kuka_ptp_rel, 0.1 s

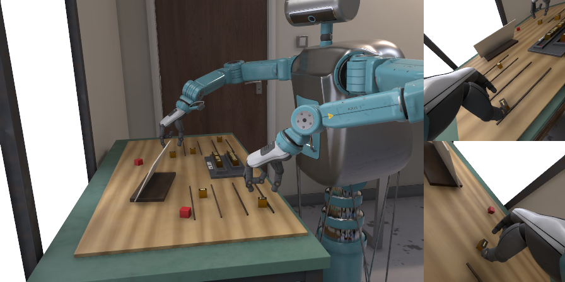R joints 97 48 -100 97 60 -51 48, 597 -219 64, 0 0 -100, 97 22 0, 27, tips 15 18 124, 15 76 126, 6 43 74. L joints 97 98 -108 136 68 -37 36, 373 303 63, -6 -25 -97, -97 24 0, 27, tips 15 -18 124, 15 -76 126, 6 -44 74. Torso joints 270. Base. Camera 587 1141 401, -10 -97 -24, -99 12 -4

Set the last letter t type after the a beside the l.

R: GRIP(27.2)
L: PTP_REL {A1 -0.56, A2 -0.66, A3 -0.63, A4 -0.48, A5 -1.33, A6 0.88, A7 0.85}
L: GRIP(21.3)
L: SET_thumb({thumb_x 0.3, thumb_y -5.3, thumb_z 0.0})
L: SET_index({index_x 0.1, index_y 5.9, index_z 0.0})
